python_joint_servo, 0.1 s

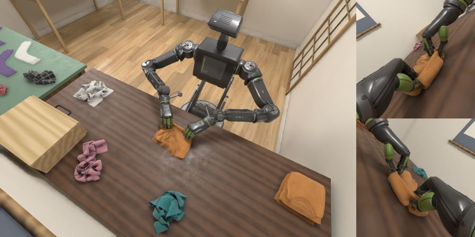R joints 64 44 -67 107 45 -39 31, 565 -66 35, 36 28 -89, 70 55 46, 2, tips 16 37 125, 22 53 127, 5 54 127, -13 47 122, -27 49 109. L joints 77 44 -84 106 40 -33 46, 567 52 36, 36 -29 -89, -69 55 -46, 0, tips 18 -39 125, 22 -55 127, 3 -49 126, -13 -47 121, -28 -49 109. Torso joints 245. Base. Camera 1017 191 886, -51 -23 -83, -48 88 5
right.servo_j([1.110, 0.766, -1.174, 1.862, 0.782, -0.686, 0.546])
right.gripper.move(0.002)
right.move_thumb(0.016, 0.037, 0.125)
right.move_index(0.022, 0.053, 0.127)
right.move_middle(0.005, 0.054, 0.127)
right.move_ring(-0.013, 0.047, 0.122)
right.move_little(-0.027, 0.049, 0.109)
left.servo_j([1.341, 0.770, -1.474, 1.852, 0.690, -0.579, 0.797])
left.gripper.move(0.000)
left.move_thumb(0.018, -0.039, 0.125)
left.move_index(0.022, -0.055, 0.127)
left.move_middle(0.003, -0.049, 0.126)
left.move_ring(-0.013, -0.047, 0.121)
left.move_little(-0.028, -0.049, 0.109)
torso.move(0.245)
base.move(0.000, 0.000, 0.000)

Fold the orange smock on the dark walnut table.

right.servo_j([1.162, 0.741, -1.213, 1.764, 0.858, -0.646, 0.479])
right.gripper.move(0.000)
right.move_thumb(0.021, 0.082, 0.098)
right.move_index(0.018, 0.025, 0.112)
right.move_middle(0.005, 0.037, 0.118)
right.move_ring(-0.013, 0.048, 0.122)
right.move_little(-0.028, 0.049, 0.109)
left.servo_j([1.368, 0.722, -1.495, 1.753, 0.748, -0.541, 0.746])
left.move_thumb(0.022, -0.084, 0.099)
left.move_index(0.018, -0.025, 0.113)
left.move_middle(0.005, -0.036, 0.118)
left.move_ring(-0.013, -0.048, 0.121)
left.move_little(-0.027, -0.049, 0.109)
